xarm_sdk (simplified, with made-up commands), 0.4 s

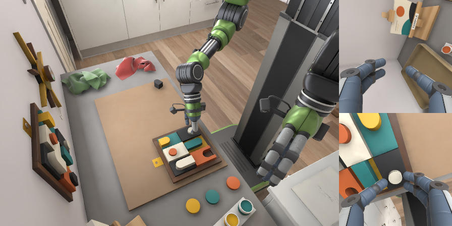R 406 35 850, -4 -2 -100, -26 -97 3, 30, tips 0 -24 145, 12 23 146, -12 23 146. L 460 395 1161, 79 36 -50, -46 -21 -86, 38, tips 0 28 145, 12 -27 147, -12 -27 147. Base. Camera 700 478 1542, -27 -60 -76, -91 42 -1
right.set_servo_cartesian([406.2, 35.0, 850.3, 178.1, 1.8, -15.1])
right.set_gripper_position(201)
right.move_thumb(0.0, -24.1, 144.9)
right.move_index(11.5, 23.3, 146.0)
right.move_middle(-11.5, 22.5, 146.4)
left.set_servo_cartesian([460.5, 394.7, 1161.2, -120.2, -0.1, -65.4])
left.set_gripper_position(256)
left.move_thumb(0.0, 28.2, 145.0)
left.move_index(11.5, -26.9, 146.5)
left.move_middle(-11.5, -26.8, 146.6)
base.move(0.0, 0.0, 0.0)

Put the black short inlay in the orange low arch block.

right.set_servo_cartesian([406.8, -42.4, 876.0, 178.1, 1.3, -26.6])
right.set_gripper_position(237)
right.move_thumb(0.0, -26.0, 145.0)
right.move_index(11.5, 25.2, 146.0)
right.move_middle(-11.5, 25.5, 146.4)
left.set_servo_cartesian([460.3, 394.6, 1161.3, -120.2, -0.1, -65.4])
left.set_gripper_position(258)
left.move_thumb(0.0, 28.0, 144.9)
left.move_index(11.5, -26.5, 146.5)
left.move_middle(-11.5, -26.5, 146.5)
base.move(0.1, 0.2, 0.0)
